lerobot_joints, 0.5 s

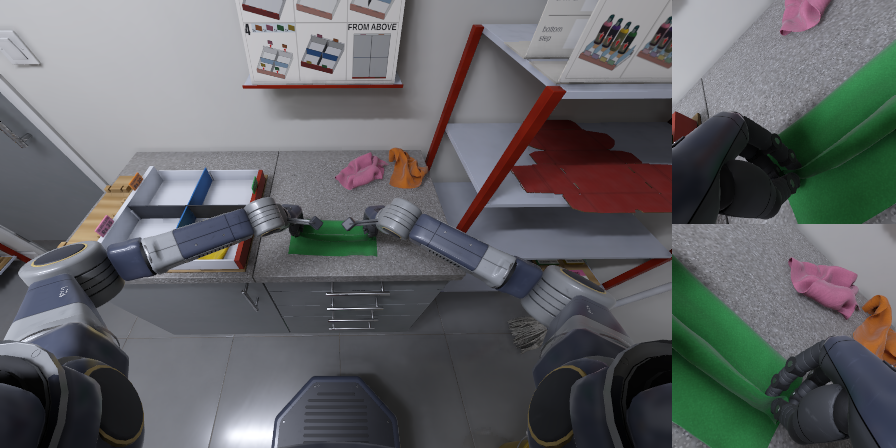R joints 39 55 -91 92 27 -66 53, 537 -104 34, -1 0 -100, 99 11 -1, 0, tips 16 47 122, 26 55 125, 3 47 122, -10 43 56, -22 42 51. L joints 40 66 -101 92 33 -59 60, 543 119 32, -1 0 -100, -99 12 1, 0, tips 19 -47 122, 26 -58 127, 5 -44 120, -10 -43 56, -22 -42 51. Torso joints 650. Base. Head 0 52. Camera 109 0 634, 61 0 -79, 0 -100 0
{"right_j1.pos": 39.3, "right_j2.pos": 55.3, "right_j3.pos": -91.3, "right_j4.pos": 92.3, "right_j5.pos": 26.8, "right_j6.pos": -66.1, "right_j7.pos": 53.1, "right_grip.pos": 0, "right_thumb_x.pos": 16.4, "right_thumb_y.pos": 46.8, "right_thumb_z.pos": 121.5, "right_index_x.pos": 26.1, "right_index_y.pos": 54.8, "right_index_z.pos": 124.9, "right_middle_x.pos": 3.0, "right_middle_y.pos": 47.4, "right_middle_z.pos": 121.6, "right_ring_x.pos": -10.0, "right_ring_y.pos": 42.8, "right_ring_z.pos": 56.1, "right_little_x.pos": -21.6, "right_little_y.pos": 41.5, "right_little_z.pos": 51.3, "left_j1.pos": 40.4, "left_j2.pos": 65.6, "left_j3.pos": -100.7, "left_j4.pos": 91.6, "left_j5.pos": 33.2, "left_j6.pos": -59.0, "left_j7.pos": 59.9, "left_grip.pos": 0, "left_thumb_x.pos": 19.4, "left_thumb_y.pos": -46.9, "left_thumb_z.pos": 121.9, "left_index_x.pos": 25.8, "left_index_y.pos": -58.0, "left_index_z.pos": 126.7, "left_middle_x.pos": 5.0, "left_middle_y.pos": -44.3, "left_middle_z.pos": 119.9, "left_ring_x.pos": -10.5, "left_ring_y.pos": -42.6, "left_ring_z.pos": 56.1, "left_little_x.pos": -21.7, "left_little_y.pos": -41.6, "left_little_z.pos": 51.2, "t1.pos": 650.3, "forward.pos": 0.0, "left.pos": 0.0, "turn_left.pos": 0.0, "pan.pos": 0.0, "tilt.pos": 52.0}

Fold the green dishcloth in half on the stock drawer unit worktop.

{"right_j1.pos": 41.0, "right_j2.pos": 53.2, "right_j3.pos": -93.9, "right_j4.pos": 93.6, "right_j5.pos": 23.9, "right_j6.pos": -65.9, "right_j7.pos": 55.0, "right_grip.pos": 0, "right_thumb_x.pos": 19.7, "right_thumb_y.pos": 73.7, "right_thumb_z.pos": 105.7, "right_index_x.pos": 20.1, "right_index_y.pos": 37.9, "right_index_z.pos": 116.7, "right_middle_x.pos": 5.0, "right_middle_y.pos": 37.5, "right_middle_z.pos": 115.6, "right_ring_x.pos": -10.1, "right_ring_y.pos": 43.0, "right_ring_z.pos": 55.9, "right_little_x.pos": -20.8, "right_little_y.pos": 41.3, "right_little_z.pos": 51.4, "left_j1.pos": 41.8, "left_j2.pos": 63.6, "left_j3.pos": -103.1, "left_j4.pos": 93.1, "left_j5.pos": 29.9, "left_j6.pos": -58.7, "left_j7.pos": 61.9, "left_grip.pos": 0, "left_thumb_x.pos": 20.3, "left_thumb_y.pos": -74.3, "left_thumb_z.pos": 105.7, "left_index_x.pos": 19.1, "left_index_y.pos": -34.9, "left_index_z.pos": 116.5, "left_middle_x.pos": 4.6, "left_middle_y.pos": -38.5, "left_middle_z.pos": 116.0, "left_ring_x.pos": -10.7, "left_ring_y.pos": -42.9, "left_ring_z.pos": 55.7, "left_little_x.pos": -21.2, "left_little_y.pos": -41.6, "left_little_z.pos": 51.2, "t1.pos": 649.8, "forward.pos": 0.1, "left.pos": 0.0, "turn_left.pos": 0.0, "pan.pos": -0.1, "tilt.pos": 52.0}
